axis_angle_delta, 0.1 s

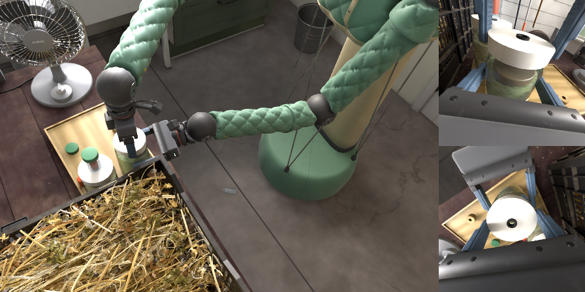R 958 148 946, 0 0 -100, 16 99 0, 87. L 953 148 883, 98 -10 -18, -11 -99 -1, 91. Base. Camera 1039 751 1771, -30 -48 -82, -89 44 6

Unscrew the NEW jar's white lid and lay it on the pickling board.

right position: 0.0 0.0 0.0; rotation: -0.01 -0.01 1.00 26.5; gripper: 7.4
left position: -0.1 0.0 0.0; rotation: 0.68 0.58 -0.45 0.1; gripper: 7.8
base: 0.0 0.0 0.0
